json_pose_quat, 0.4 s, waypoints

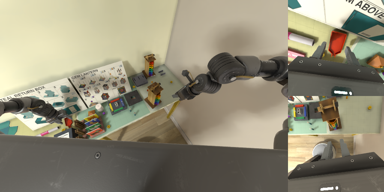R 446 -175 311, 33 28 -90, 66 -75 1, 26. L 334 645 37, 0 0 -100, 59 -81 0, 62. Base. Camera 119 4 798, 53 3 -85, 5 -100 0
{"right": {"position": [0.446, -0.175, 0.311], "rotation": [0.076, -0.912, -0.344, -0.211], "gripper": 0.026}, "left": {"position": [0.334, 0.645, 0.037], "rotation": [0.000, -0.950, -0.312, 0.000], "gripper": 0.062}, "base": [0.000, 0.000, 0.000]}

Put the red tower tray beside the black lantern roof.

{"left": {"position": [0.333, 0.643, 0.013], "rotation": [-0.001, -0.950, -0.312, -0.003]}}
